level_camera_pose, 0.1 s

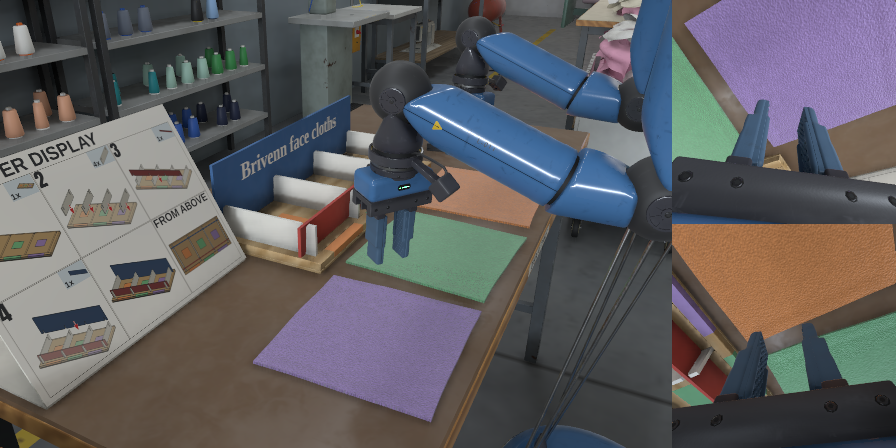R 253 405 1168, -5 100 -5, 73 0 -68, 36. L 70 398 735, -3 100 7, -89 0 -46, 30. Base. Camera 527, 0 44 90, 100 1 0
R563601542495600495573500432036 L517600434497600507411500454030 B500500500

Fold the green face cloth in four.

L518599434497600507411500454030 B504514467
